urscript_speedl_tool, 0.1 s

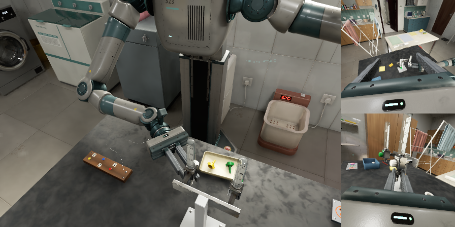R 17 559 325, 47 7 -88, -88 0 -47, 18. L 333 124 403, -71 43 -56, -66 -13 74, 128. Camera 1505, -5 68 73, 100 7 0

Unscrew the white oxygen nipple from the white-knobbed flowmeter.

speedl(in_tool([0.000, 0.004, -0.004, -1.36, 0.01, 0.09]), a=5) # right
rq_move(255) # right
speedl(in_tool([0.000, 0.006, -0.002, 0.00, 0.00, 0.00]), a=5) # left
rq_move(0) # left
